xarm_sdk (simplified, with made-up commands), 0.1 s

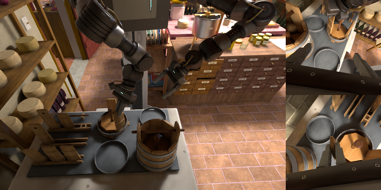R 477 -144 186, 36 -44 -82, -78 -62 0, 11. L 416 75 255, 11 -76 -64, -99 -14 0, 110. Base. Camera 973 -92 774, -71 10 -70, 16 99 -1
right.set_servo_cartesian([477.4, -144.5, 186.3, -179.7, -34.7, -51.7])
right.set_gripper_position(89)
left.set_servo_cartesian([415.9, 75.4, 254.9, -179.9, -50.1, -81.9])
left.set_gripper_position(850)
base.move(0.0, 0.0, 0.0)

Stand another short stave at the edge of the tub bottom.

right.set_servo_cartesian([472.9, -147.8, 175.7, -179.8, -34.6, -51.7])
right.set_gripper_position(3)
left.set_servo_cartesian([415.8, 75.1, 254.9, -179.9, -50.1, -81.9])
